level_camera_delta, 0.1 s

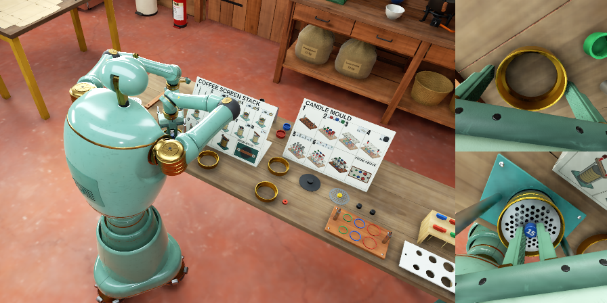R -180 1206 1198, 1 100 0, 96 0 27, 19. L -203 1269 1487, 0 100 1, 30 1 -95, 110. Base. Camera 1290, 5 74 67, 100 -7 0

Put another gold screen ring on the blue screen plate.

R500508500500500500481 L500502500500500500500
